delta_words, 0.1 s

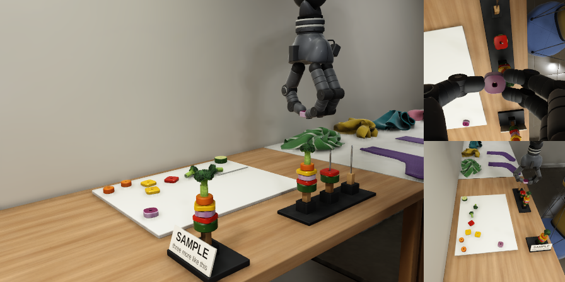R 209 135 838, 0 100 -1, 44 -1 -90, 25, tips 0 -25 157, 15 22 160, -15 23 160. Camera 349, -1 21 98, 100 4 0

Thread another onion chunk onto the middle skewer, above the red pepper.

R right 28 down 33 near 9 tipnear 1 ccw 8 tipright 1 close 15t500506498i500494498m500494498
